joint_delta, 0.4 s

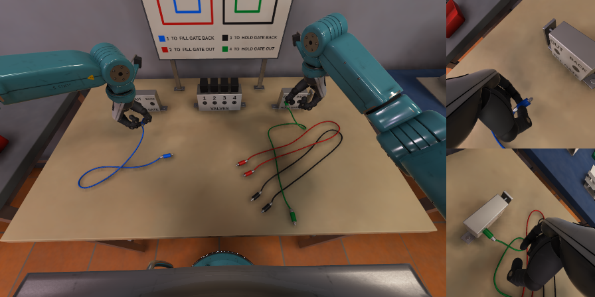R joints 70 26 -46 75 45 -115 119, 583 -239 87, -1 42 -91, 0 -91 -42, 10, tips 17 29 106, 18 65 107, 6 44 74. L joints 98 40 -103 88 -99 85 -36, 546 243 52, 5 -43 -90, 5 -90 43, 0, tips 18 -36 105, 19 -56 108, 6 -44 63. Torso joints 273. Base. Head -1 56. Camera 152 -1 496, 56 -1 -83, -2 -100 0

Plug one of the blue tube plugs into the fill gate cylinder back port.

R500500500498500501499501t500499500i500500500m500500500 L495481502460503497479501t502483491i504518487m500500500 B500500500 E501499
